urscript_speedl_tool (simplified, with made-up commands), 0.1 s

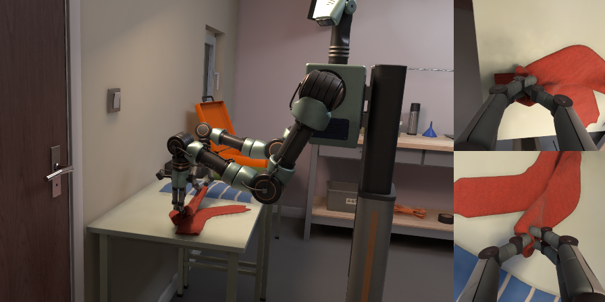R -80 468 1602, 0 92 -39, -92 -15 -36, 0, tips 0 -5 141, 12 7 144, -12 7 145. L -135 469 1350, 1 99 15, 13 -15 98, 0, tips 0 -2 142, 12 3 144, -12 -12 145. Base. Camera 538, 1 19 98, 100 -5 0

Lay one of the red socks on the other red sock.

right: speedl(in_tool([0.031, -0.130, -0.047, -0.39, -0.17, 0.68]), a=5)
right: rq_move(255)
right: set_thumb([0.000, 0.000, 0.000])
right: set_index([0.000, 0.000, 0.000])
right: set_middle([0.000, 0.000, 0.000])
left: speedl(in_tool([0.047, 0.036, -0.022, -0.03, 0.05, -0.02]), a=5)
left: rq_move(255)
left: set_thumb([0.000, 0.000, 0.000])
left: set_index([0.000, 0.000, 0.000])
left: set_middle([0.000, 0.000, 0.000])
set_base([0.000, 0.000, 0.00])
